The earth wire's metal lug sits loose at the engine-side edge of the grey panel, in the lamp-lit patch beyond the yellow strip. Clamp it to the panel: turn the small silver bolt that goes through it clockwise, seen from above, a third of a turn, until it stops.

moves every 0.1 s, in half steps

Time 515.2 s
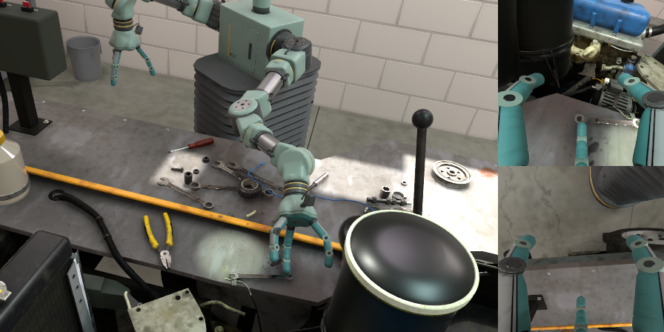C537 R409672591500600500566500425142t500418647i571541647m429541647e397619660 L541690414501548412423445469115t500569647i560465647m448472648e510668528

R500498502 L502500500498498500500m522517500
L502498498m518513500
Lm514510500
Lm512507500
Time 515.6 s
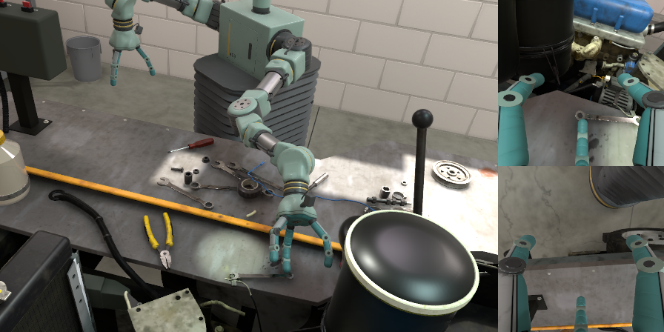C537 R409672591500600500566500425142t500418647i571541647m429541647e397619660 L541690414501550413423445467112t500569647i560465647m452476649e510667528

Lm510505500
Lt500498500m510504499
L500496498496502497500t500487500i493504500m507501498
L498496502496506488500t500485500i491505500m506501498
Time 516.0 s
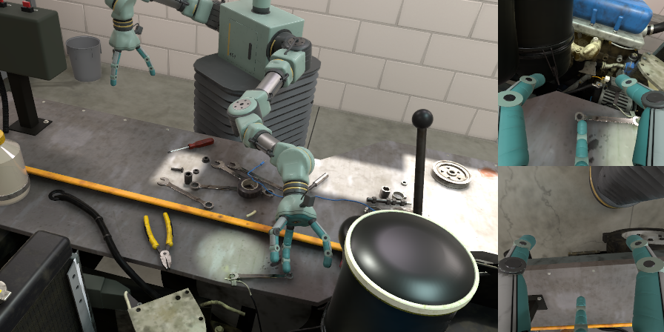C537 R409672591500600500566500425142t500418647i571541647m429541647e397619660 L541690414501549413422446468106t500562647i557467647m451474648e510668528

L497494510496506486500t500487500i491505500m496495499
L498494516t500493500i491505500m496495499
L500496518t500496500i490506500
L500500514496498499500t500496500i490506500
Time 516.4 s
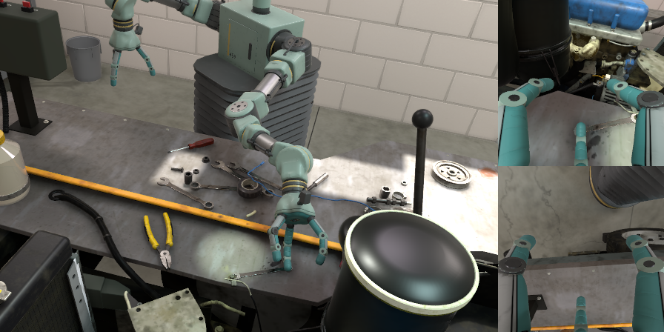C537 R409672591500600500566500425142t500418647i571541647m429541647e397618660 L540690416502548412419449471093t500552647i545474647m448470647e508670530

L501502510t500495500i496502500m498499500
R500498502 L501504504t500495500i496502500
L500504502t500499500i493504499m508504500
L500506502t500492498i482511496m519511498
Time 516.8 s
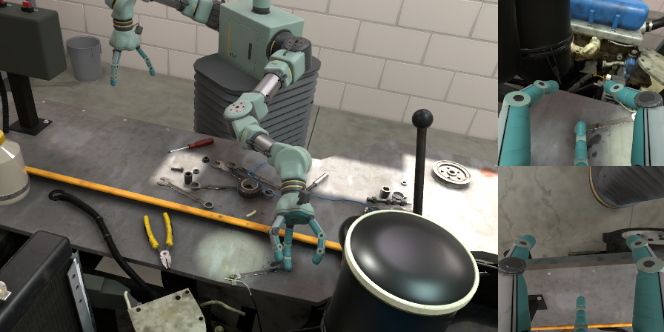C537 R409672591500600500566500425142t500418647i571541647m429541647e397618660 L540691416503547412419449470082t500547647i538478647m453473647e507671530

L500506502t500481496i473516492m530517494
L501502504t500476494i474515490m531518491
L501502504t500506501i513493503m495497501
L501502504
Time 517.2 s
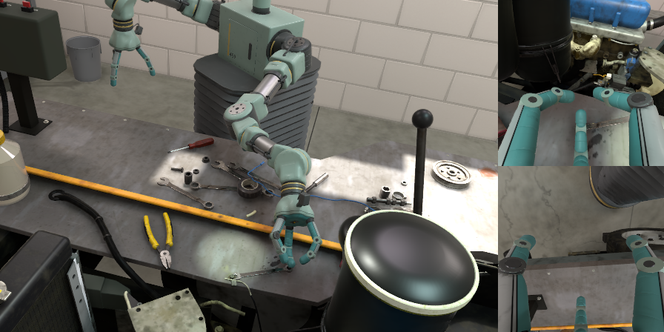C537 R409672591500600500566500425142t500418647i571541647m429541647e397618660 L540692416503547412419449471045t500535644i523487643m474485644e507672531

L500502502
L500502502t500506501i510494501e500498500
L500502502e500498500
L501504504m497498500e500500500
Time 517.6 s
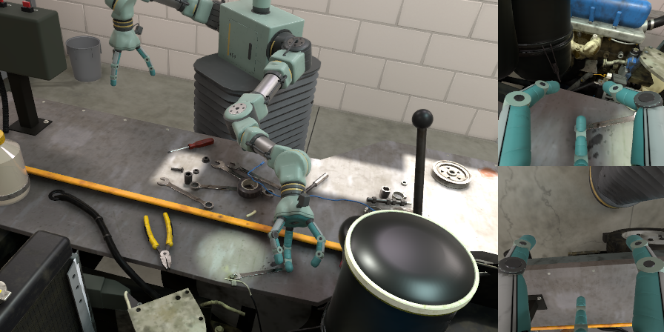C537 R409672591500600500566500425142t500418647i571541647m429541647e397618660 L541693416503547412419449470073t500546646i539478647m463479646e507672531

L500504502
L500504502m495497501
Lm494496501
Lm493495501
hold
Lm492494500
hold
L500496502m491493500
L500490502m491493500
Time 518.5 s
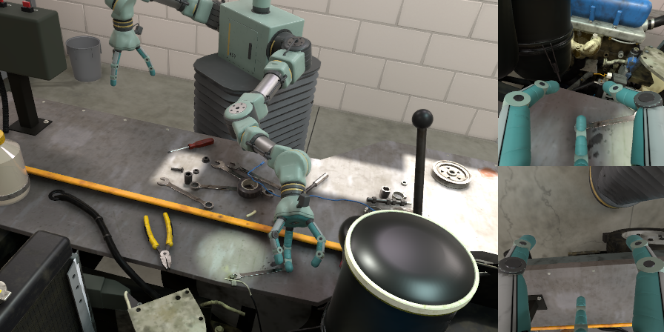C537 R409672591500600500566500425142t500418647i571541647m429541647e397618660 L541693416503548412419449470074t500546646i540477646m462479646e507672530

L500482502m491493500
L500474502
L501468504
L501466504m501501500
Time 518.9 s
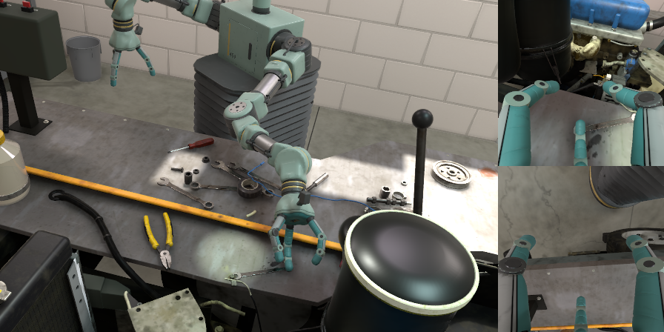C537 R409672591500600500566500425142t500418647i571541647m429541647e397618660 L541690416503547412419449470080t500546646i540477646m454472647e507670530

Lm505504500
Lm506505500
hold
hold
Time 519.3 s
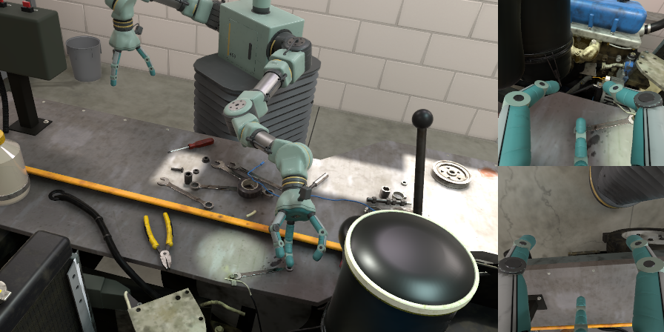C537 R409672591500600500566500425142t500418647i571541647m429541647e397618660 L541688416503547412419449470077t500546646i540477646m459476647e507669530

hold
L502498502509500505500
L504502499519498508500
L506506499526498511500
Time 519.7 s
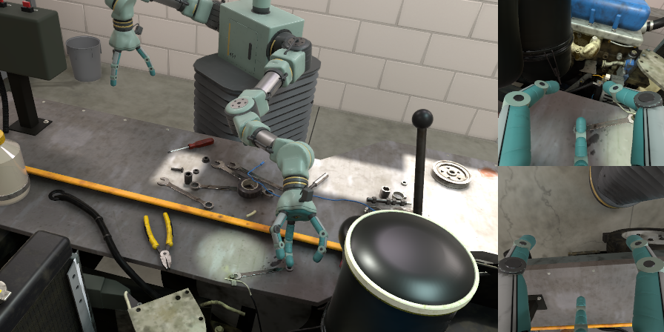C537 R409672591500600500566500425142t500418647i571541647m429541647e397618660 L541688416502552415420449467076t500546646i540477646m460477647e508667529

L506508499528500512500
L506508499530500512500
L508508497530500512500
L508508497530500512500
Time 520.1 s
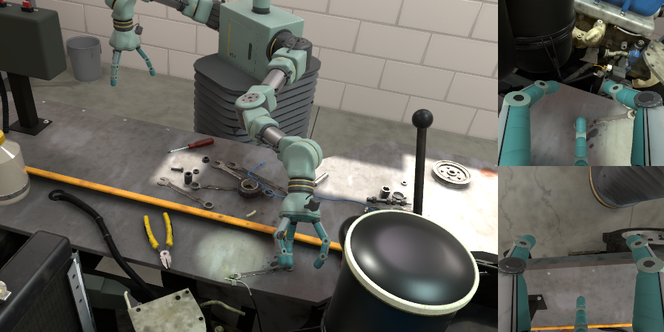C537 R409672591500600500566500425142t500418647i571541647m429541647e397618660 L542691415498566425424450458076t500546646i540477646m460477647e515660525

L508508497530498512500
L508508499530498512500
L506506499528498512500
L506504501519500510500
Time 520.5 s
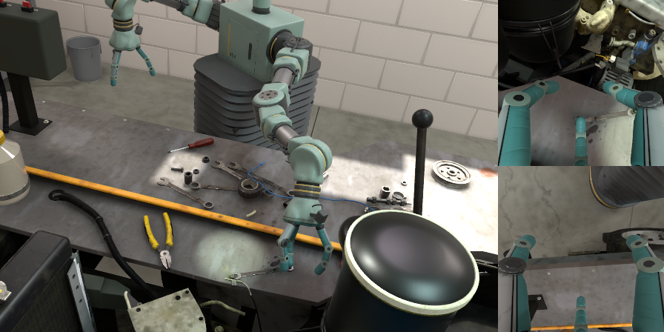C537 R409672591500600500566500425142t500418647i571541647m429541647e397618661 L543693415494577437428453449076t500546646i540477646m460477647e526655520

hold
R501498504
hold
hold
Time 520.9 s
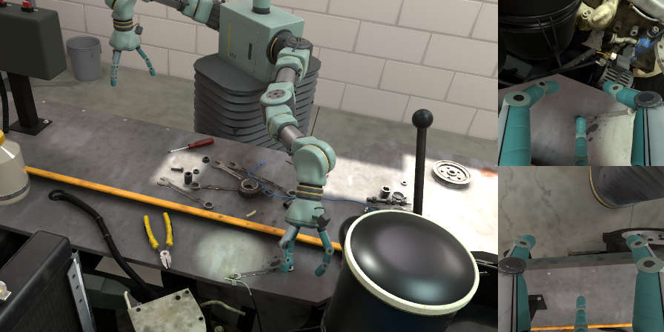C537 R409672591500600500566500425142t500418647i571541647m429541647e397619661 L543694415492579439429453448076t500546646i540477646m460477647e531653519

hold
L501502508
L501508508
L499512508
L499512508
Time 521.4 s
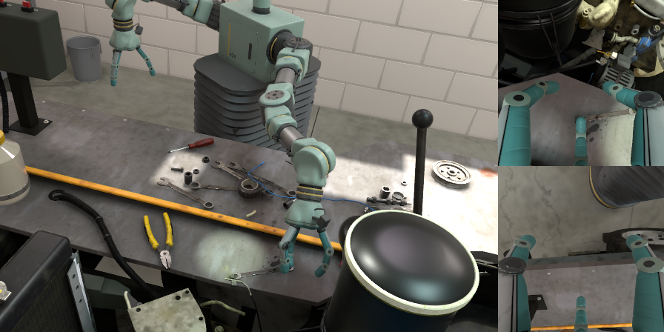C537 R409672591500600500566500425142t500418647i571541647m429541647e397619661 L543695415492579439429453448076t500546646i540477646m460477647e530654519

L501506508
L501502510502500502500
L502500514504500503500
L503500520505500505500
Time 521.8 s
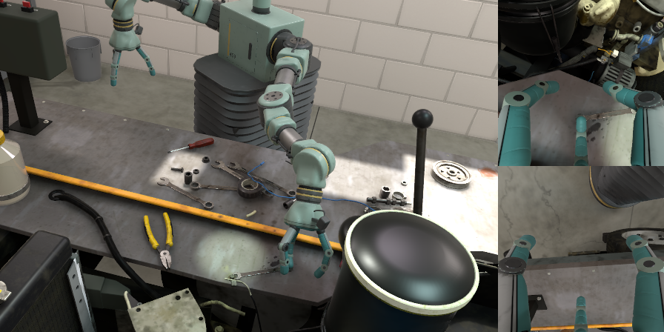C537 R409672591500600500566500425142t500418647i571541647m429541647e397618661 L543696416492579439429453448074t500546646i540477646m461478646e530655520

L501498524505500505500m499498500
L496498529507500505500
L494498529509498507500
L494498529509498507500m498497501
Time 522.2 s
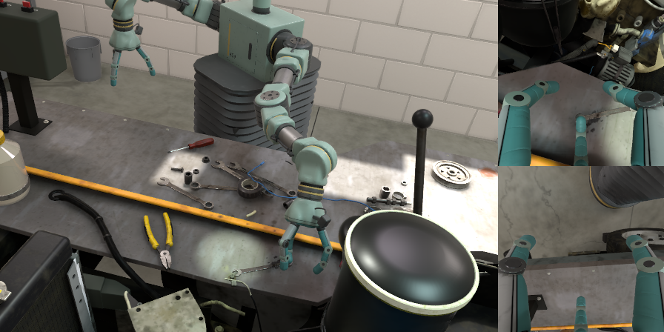C537 R409672591500600500566500425142t500418647i571541647m429541647e397618661 L543697420489581443431452446074t500546646i540477646m462478646e527655520

L495498523m497497501
L496498519504500503500
L498498512
hold
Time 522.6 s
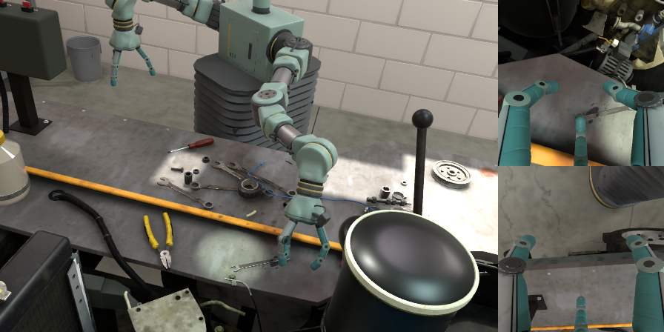C537 R409672591500600500566500425142t500418647i571541647m429541647e397618661 L542697423487583445432452444075t500546646i540477646m462478647e525654521

hold
Lm497498500
hold
Lm496497500
L500492502m496497501
L500484502
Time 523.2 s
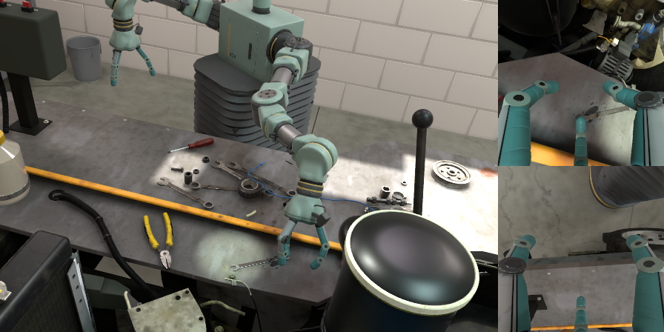C537 R409672591500600500566500425142t500418647i571541647m429541647e397618661 L542697423487583446432452444075t500546646i540477646m461477646e525654521

L501480504
L501482504
Lm502501499
Lm503502499
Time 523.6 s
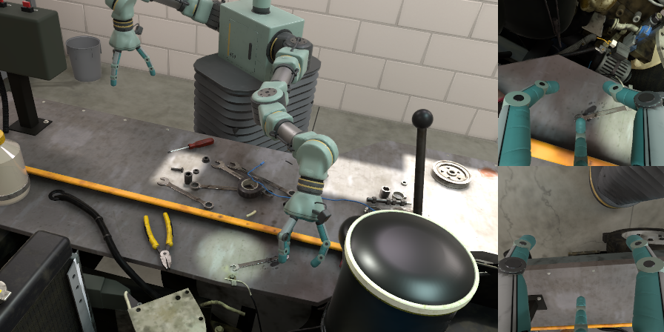C537 R409672591500600500566500425142t500418647i571541647m429541647e397618661 L542695423487583446432452444077t500546646i540477646m459476647e525653521

hold
hold
L497494504t500493494i493504492m506504494
L491494505502500502500t500489490i490506488m510506488
L485494506503500504500t500487487i489506487m511507487
